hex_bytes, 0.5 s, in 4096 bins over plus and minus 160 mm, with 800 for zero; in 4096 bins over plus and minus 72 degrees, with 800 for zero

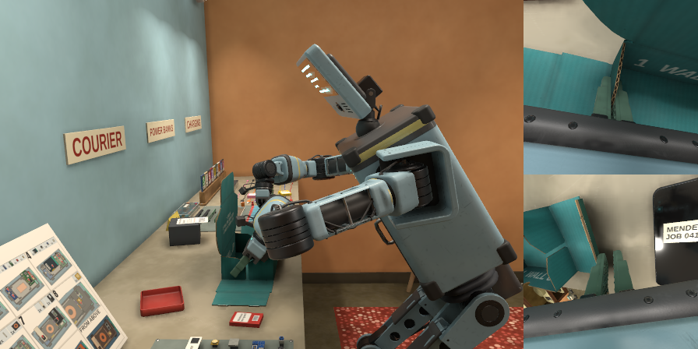R -12 434 1509, -6 91 -41, 9 41 91, 10. L -92 465 1156, -64 76 7, 10 0 99, 3. Base. Camera 494, -1 16 99, 100 4 0

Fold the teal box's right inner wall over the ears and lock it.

8135C487999786E7C3745800800800800800800F7F800800800
